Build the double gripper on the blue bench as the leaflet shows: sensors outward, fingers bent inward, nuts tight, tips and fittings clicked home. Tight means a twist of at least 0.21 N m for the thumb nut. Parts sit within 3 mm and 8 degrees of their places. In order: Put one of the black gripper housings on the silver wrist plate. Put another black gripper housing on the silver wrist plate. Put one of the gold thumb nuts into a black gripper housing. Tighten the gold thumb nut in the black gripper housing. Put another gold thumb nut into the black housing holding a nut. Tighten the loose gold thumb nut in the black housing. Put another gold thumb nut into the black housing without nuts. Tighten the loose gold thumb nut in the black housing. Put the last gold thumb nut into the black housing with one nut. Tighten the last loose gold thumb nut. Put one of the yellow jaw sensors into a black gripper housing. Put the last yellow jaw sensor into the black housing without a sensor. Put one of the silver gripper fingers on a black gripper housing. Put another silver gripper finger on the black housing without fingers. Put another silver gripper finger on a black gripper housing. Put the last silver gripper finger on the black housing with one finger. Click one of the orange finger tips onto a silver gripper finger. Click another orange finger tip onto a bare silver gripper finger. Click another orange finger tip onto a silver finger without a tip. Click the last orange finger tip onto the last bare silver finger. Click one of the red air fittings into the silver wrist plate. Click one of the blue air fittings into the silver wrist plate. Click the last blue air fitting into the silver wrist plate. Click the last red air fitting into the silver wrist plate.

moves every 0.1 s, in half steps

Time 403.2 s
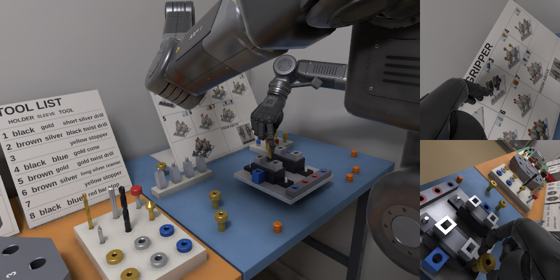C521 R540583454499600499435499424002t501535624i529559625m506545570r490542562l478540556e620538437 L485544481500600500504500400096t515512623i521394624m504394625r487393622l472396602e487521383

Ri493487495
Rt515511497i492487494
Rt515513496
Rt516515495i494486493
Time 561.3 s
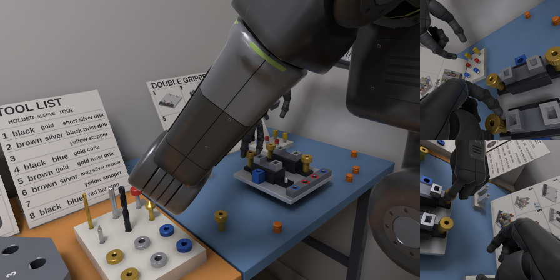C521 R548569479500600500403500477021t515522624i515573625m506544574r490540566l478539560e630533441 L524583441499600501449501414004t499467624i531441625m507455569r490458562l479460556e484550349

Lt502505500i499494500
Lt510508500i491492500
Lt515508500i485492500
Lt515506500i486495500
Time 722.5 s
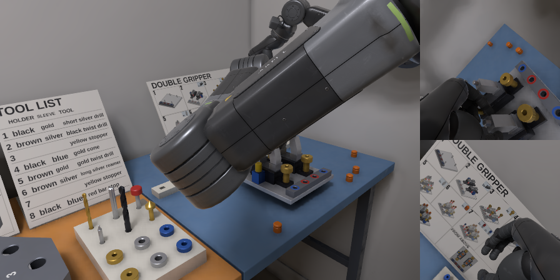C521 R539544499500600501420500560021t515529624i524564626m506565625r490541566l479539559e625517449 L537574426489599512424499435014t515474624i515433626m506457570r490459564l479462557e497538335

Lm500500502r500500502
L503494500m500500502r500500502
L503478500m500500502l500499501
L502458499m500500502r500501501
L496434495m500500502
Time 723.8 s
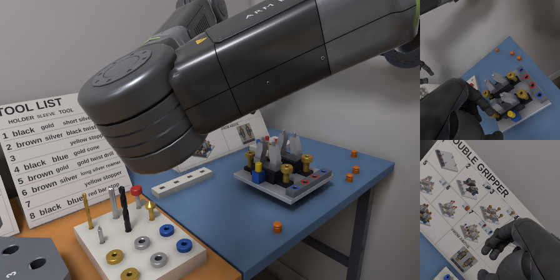C521 R539544499500600501420500560021t515529624i524564626m506565625r490541566l479539559e625517449 L516544406498600503426500433014t515474624i515433626m506457574r490460566l479461559e485517318

L466498468
L487498485
hold
hold
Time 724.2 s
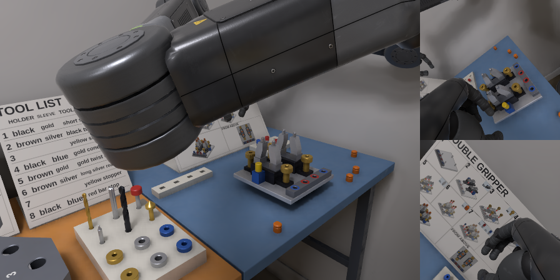C521 R539544499500600500420500560021t515529624i524564626m506565625r490541566l479539559e625517449 L511544402500600501427500432014t515474624i515433626m506457574r490460566l479461559e485514313

hold
hold
hold
L503500500
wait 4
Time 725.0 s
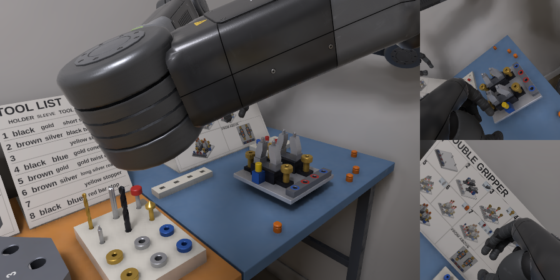C521 R539544499500600501420500560021t515529624i524564626m506565625r490541566l479539559e625517449 L511544402500600500427500432014t515474624i515433626m506457574r490460566l479461559e485514314

B500507500
B499518500
B498531500
B497541500
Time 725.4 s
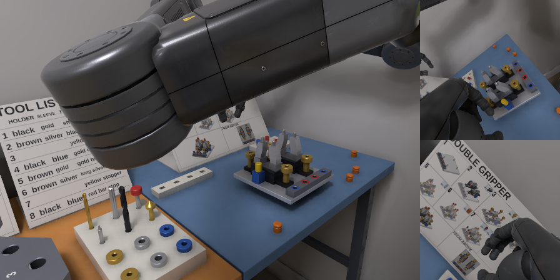C521 R537544498499600500420499560021t515529624i524564626m506565625r490541566l479539559e620517446 L509544401499600500427499432014t515474624i515433626m506457574r490460566l479461559e480514310

B497549500
B497553500
B497553500
B497548500
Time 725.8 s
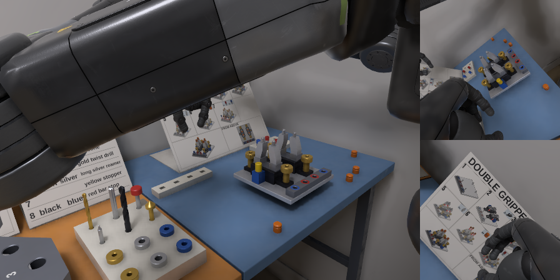C521 R515544485500600501420500560021t515529624i524564626m506565625r490541566l479539559e602517435 L487544388500600501427500432014t515474624i515433626m506457574r490460566l479461559e462514299

B497541500
L510496502498500501500 B498531500
B499519500
hold
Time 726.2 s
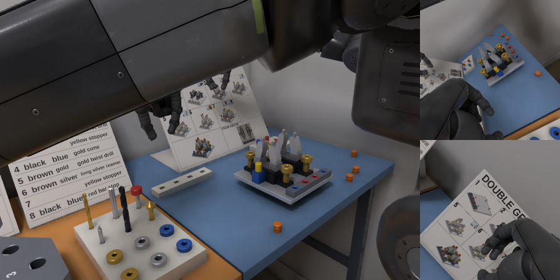C521 R504544478500600501420500560021t515529624i524564626m506565625r490541566l479539559e591517428 L476545381500600500427500432014t515474624i515433626m506457574r490460566l479461559e450515293

hold
hold
hold
hold
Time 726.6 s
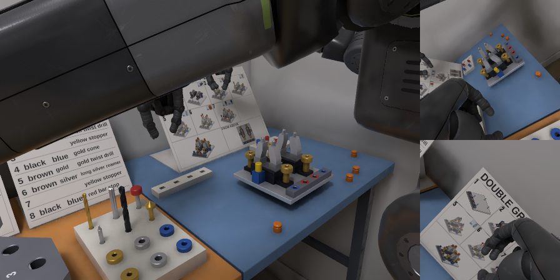C521 R505544479500600500420500560021t515529624i524564626m506565625r490541566l479539559e591517428 L477544382499600500427499432014t515474624i515433626m506457574r490460566l479461559e450514293

hold
L500498497
hold
hold
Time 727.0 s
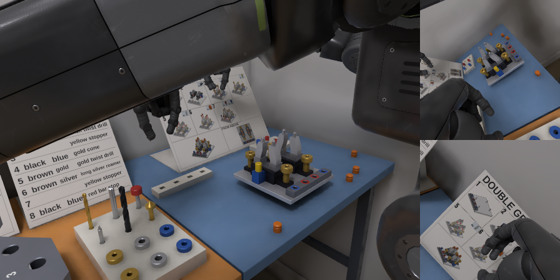C521 R504544478500600501420500560021t515529624i524564626m506565625r490541566l479539559e590517428 L476544381500600500427500432014t515474624i515433626m506457574r490460566l479461559e450514293

R516502500t500497500i500503499m500503500
R527506498i500503499 L502498499
R554516499500502500500i500503500
R579526502
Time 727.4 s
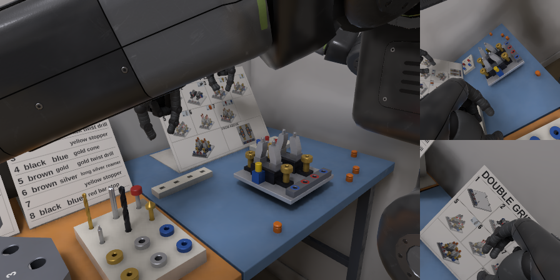C521 R509545478500600501420500560026t515526624i524567625m506567625r490541566l479539559e595520428 L476544381500600500427500432014t515474624i515433626m506457574r490460566l479461559e450514293

R606536508500504500500
R621538511500506500500
R626538515500508500500
R629538515500510500500
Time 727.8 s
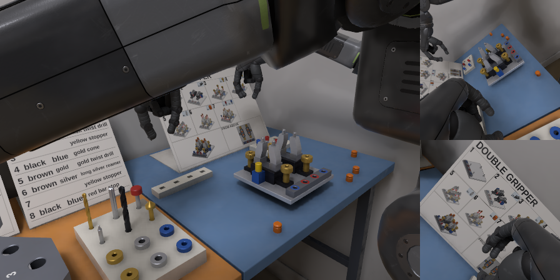C521 R530553480500600501423499563027t515526624i524568625m506568625r490541566l479539559e614531429 L476544381500600500427500432014t515474624i515433626m506457574r490460566l479461559e450514293

R631540516497510500500
R628540516497512500500
R626542515499514498500
R627544509500516500500
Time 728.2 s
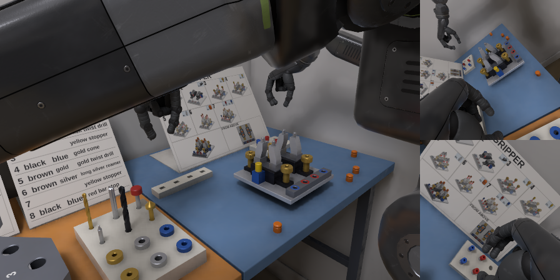C521 R555561484500600501428499569027t515526624i524568625m506568625r490541566l479539559e634537425 L476544381500600500427500432014t515474624i515433626m506457574r490460566l479461559e450514293

R629548505500518500500
R626552502500522500500
R621558493500530500500
R618564483499536498500
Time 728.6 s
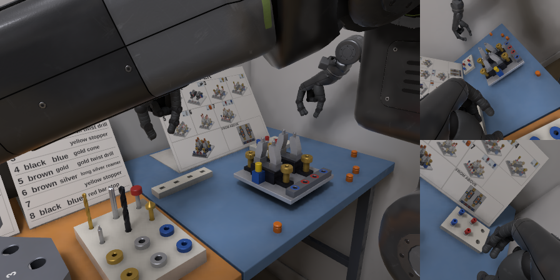C521 R580571484500600501439499580027t515526624i524568625m506568625r490541566l479539559e654540416 L476544381499600500427500432014t515474624i515433626m506457574r490460566l479461559e450514293

R610570473499540498500
R605574470500544500500e570510434
R602572472500546500500
R599568478500544500500
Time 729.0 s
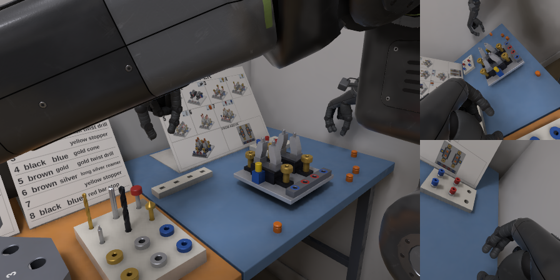C521 R601586479500600500465499594027t515526624i524568625m506568625r490541566l479539559e668542403 L476544381499600500427500432014t515474624i515433626m506457574r490460566l479461559e450514293

R581556488500536500500
R559546495499526498500
R531532500
R511524501
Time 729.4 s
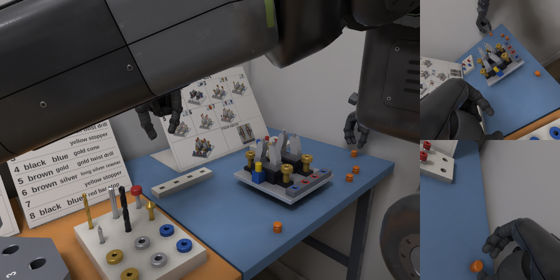C521 R613595478500600500483500599027t515526624i524568625m506568625r490541566l479539559e672544396 L477544381499600500427499432014t515474624i515433626m506457574r490460566l479461559e450514293

R499514498500500500500
R499506498
hold
hold
hold
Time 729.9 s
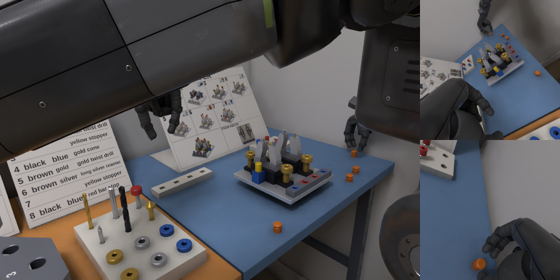C521 R613597478500600500483500599027t515526624i524568625m506568625r490541566l479539559e672544396 L477544381499600500427499432014t515474624i515433626m506457574r490460566l479461559e450514293

hold
hold
R498500501
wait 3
R499506498
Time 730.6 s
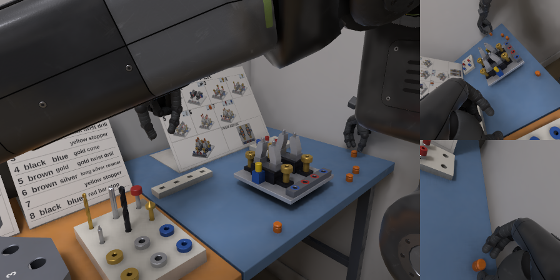C521 R613597478500600500483500599027t515526624i524568625m506568625r490541566l479539559e671545396 L477544381499600500427499432014t515474624i515433626m506457574r490460566l479461559e450514293

R499514498
R500522497
R502522499
R500520497
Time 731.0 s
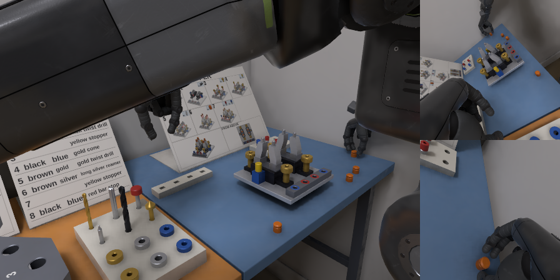C521 R613601478500600500483500599027t515526624i524568625m506568625r490541566l479539559e670546395 L477544381499600500427499432014t515474624i515433626m506457574r490460566l479461559e450514293

R499514498
hold
hold
hold
Rt500504500i500495500m500495500
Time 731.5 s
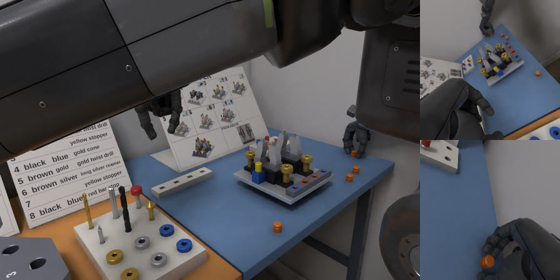C521 R613603477500600500483500599027t515526624i524568625m506568625r490541566l479539559e670546395 L477544381499600500427499432014t515474624i515433626m506457574r490460566l479461559e450514293

hold
Ri500495500m500495500
Rt500503500i500495500m500495500
Ri500495500m500495500
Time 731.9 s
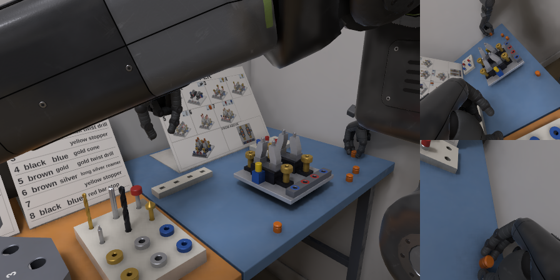C521 R613603477500600500483500599017t515530624i524562625m506562625r490541566l479539559e670546395 L477544381499600500427499432014t515474624i515433626m506457574r490460566l479461559e450514293

Rt500503500i500495500m500495500
Rt500499500i500495500m500495500
Rt501503499i499498499m500498499
Rt501513496i499495497m500496497r500500498l500500498
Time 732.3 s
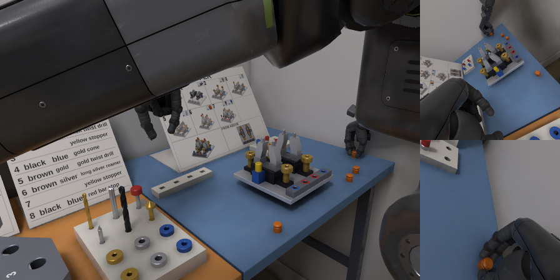C521 R613603477500600500483500599013t515529624i524557626m506557626r490541566l479539559e670546395 L477544381499600500427499432014t515474624i515433626m506457574r490460566l479461559e450514293

Rt502522493i498493497m499493496r500500497l501500497
Rt502523492i498490496m499491495
Rt502521493i498489496r499500497l501501497
Ri498488495m500490495r499500497
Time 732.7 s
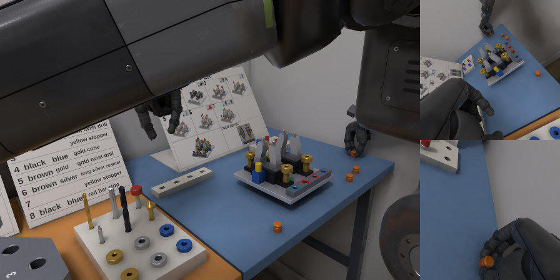C521 R613603477500600500483500599009t515534623i524558625m506557625r490540563l479540556e670546395 L477544381499600500427499432014t515474624i515433626m506457574r490460566l479461559e450514293

Rr500500497l500500498
Ri497488496r500501497l500500498
R500496500
R500484500r500501497l500501498
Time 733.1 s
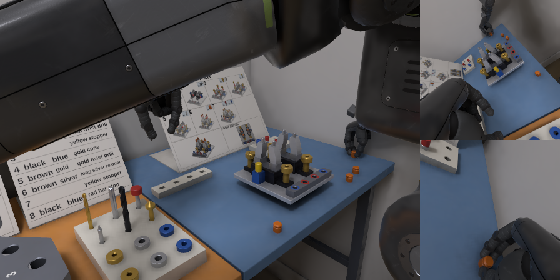C521 R613603477500600500483500599009t515533624i524558625m506557625r490541559l479540553e670546395 L477544381499600500427499432014t515474624i515433626m506457574r490460566l479461559e450514293

R497470500
R484456493
R462450482500496500500m499490496r500501499l500501499
R436440470500490500500
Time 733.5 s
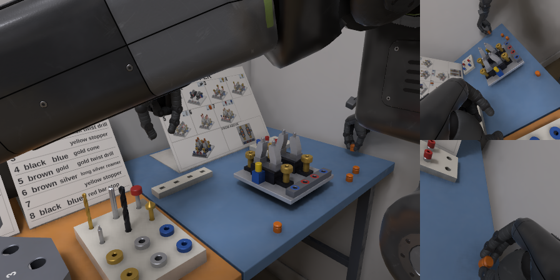C521 R610596476500600500482500598009t515533624i524558626m506557625r490542557l478541552e670545396 L477544381499600500427499432014t515474624i515433626m506457574r490460566l479461559e450514293

R414434459500484500500
R401426452500476500500
R397428451500468500500
R393428449500458500500
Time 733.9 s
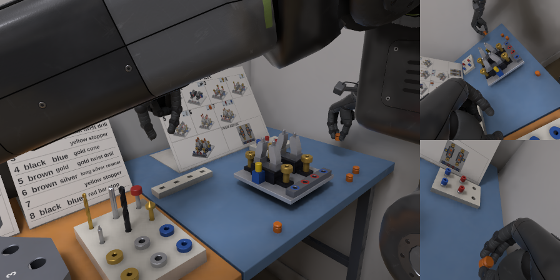C521 R592582468500600501468499595009t515533624i523558626m505557625r490542557l478542551e665547400 L476544381499600500427499432014t515474624i515433626m506457574r490460566l479461559e450514293

R391432447498450501500
R391434447497440500500
R391436447498432501500
R397442451500426500500
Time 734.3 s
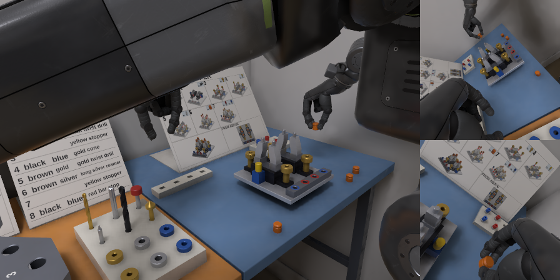C521 R570570457501600500435500576009t515533624i523558626m505557625r490542557l478542551e655545409 L476544381499600500427499432014t515474624i515433626m506457574r490460566l479461559e450514293

R401448452500424500500
R413460458498426501500
R422470463498430501500
R444490474498446501500
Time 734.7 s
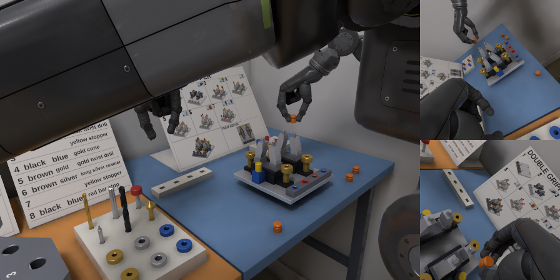C521 R552561448501600501406501535009t515533624i523558626m505557625r490542557l478542551e644542418 L476544381499600500427499432014t515474624i515433626m506457574r490460566l479461559e450514293

R465506483498464501500
R484516490498480501500
R495518497
R502512499t501520492r499501499
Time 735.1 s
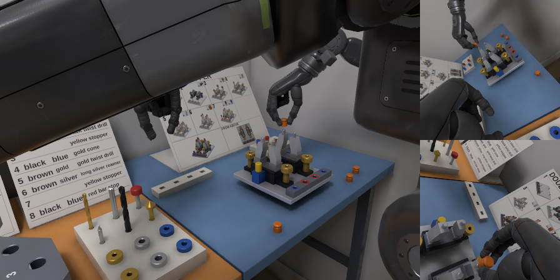C521 R547563446501600500402501518009t515533624i523558626m505557625r490542557l478542551e640541420 L476544381499600500427500432014t515474624i515433626m506457574r490460566l479461559e450514293

hold
hold
hold
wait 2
R504498499
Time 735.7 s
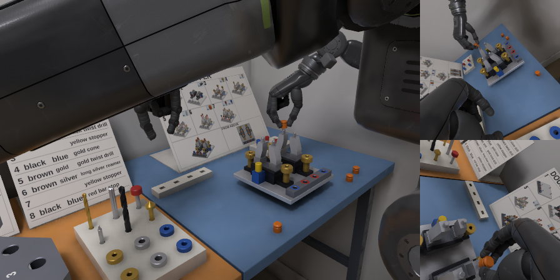C521 R547565446501600500402500518009t515534623i523558626m505557625r490543556l478542551e640542419 L476544381499600500427499432014t515474624i515433626m506457574r490460566l479461559e450514293

hold
hold
Rt501519493i498488495
hold
R502500499501500502500
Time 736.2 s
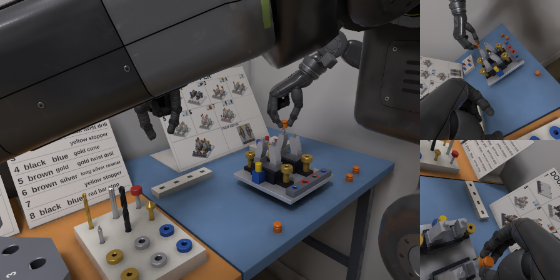C521 R547564446500600500402500518009t514533623i524557625m505557625r490543556l478542551e640542419 L476544381499600500427499432014t515474624i515433626m506457574r490460566l479461559e450514293

R503500497501500507500
R504502499500500513500
R506506498502500512500
R504508499
